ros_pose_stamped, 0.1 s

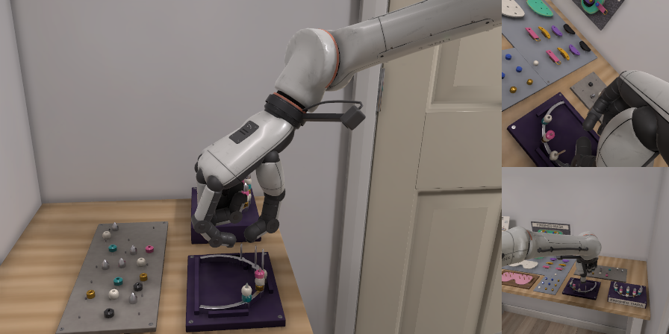R 509 -254 71, 0 0 -100, 100 4 0, 3, tips 24 49 155, 25 84 157, 9 62 103, -14 57 94, -30 56 84. Base. Camera 737 351 440, -35 -87 -36, -93 37 1
pose: {position: {x: 0.5095, y: -0.2541, z: 0.0715}, orientation: {x: -0.694, y: -0.720, z: 0.001, w: 0.000}}
gripper: {position: 0.0029}
thumb: {thumb_x: 0.0243, thumb_y: 0.0489, thumb_z: 0.1548}
index: {index_x: 0.0253, index_y: 0.0843, index_z: 0.1571}
middle: {middle_x: 0.0089, middle_y: 0.0619, middle_z: 0.1033}
ring: {ring_x: -0.0138, ring_y: 0.0570, ring_z: 0.0937}
little: {little_x: -0.0302, little_y: 0.0559, little_z: 0.0844}
base: {forward: 0.0000, left: 0.0000, turn_left: 0.000}

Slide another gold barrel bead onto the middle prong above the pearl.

pose: {position: {x: 0.5407, y: -0.2691, z: 0.0666}, orientation: {x: -0.751, y: -0.660, z: 0.002, w: -0.002}}
gripper: {position: 0.0026}
thumb: {thumb_x: 0.0242, thumb_y: 0.0493, thumb_z: 0.1549}
index: {index_x: 0.0252, index_y: 0.0837, index_z: 0.1570}
middle: {middle_x: 0.0088, middle_y: 0.0620, middle_z: 0.1053}
ring: {ring_x: -0.0138, ring_y: 0.0570, ring_z: 0.0940}
little: {little_x: -0.0298, little_y: 0.0559, little_z: 0.0847}
base: {forward: 0.0002, left: 0.0000, turn_left: 0.000}
